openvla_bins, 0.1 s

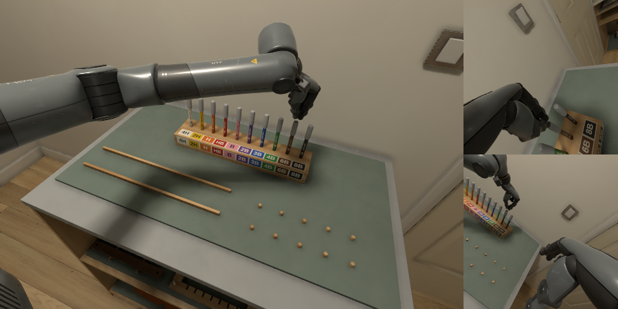R 336 62 291, -5 72 69, 33 -64 69, 96, tips 17 -13 122, 29 106 123, 6 107 125, -18 107 121. L 180 -109 653, -4 69 73, -84 38 -40, 0, tips 15 -42 122, 24 -52 125, 6 -52 125, -13 -41 60. Base. Camera 562, 4 -73 -69

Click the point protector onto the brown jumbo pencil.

128 128 128 128 128 128 255 128 128 128 128 128 128 128 128 128 128 128 128 128 130 130 128 128 128 0 128 128 128 128 128 128 128 128 128 128 128 128 128 128 128
